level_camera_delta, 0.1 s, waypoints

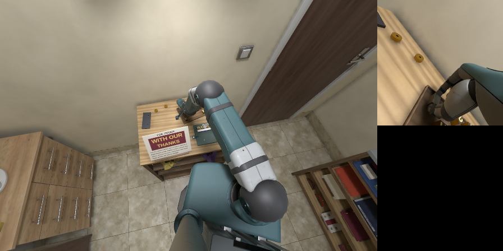R -53 926 600, -1 99 15, -42 -14 90, 9, tips 15 29 125, 15 61 126, 6 44 72. Base. Head 14 63. Camera 950, 0 89 45, 100 0 0

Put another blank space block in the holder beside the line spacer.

R500497500500499500491t501510497i502490497m500500496 B500500500 E499500
